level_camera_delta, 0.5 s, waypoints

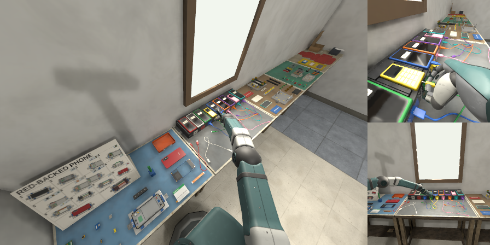R 268 768 686, -48 79 39, 78 17 61, 0, tips 17 39 105, 20 56 110, 6 45 62. Base. Head 52 50. Camera 825, 0 77 64, 100 0 0

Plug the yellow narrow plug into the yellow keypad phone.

R497499503500500500500t502513493i502483489m500500501 B500500500
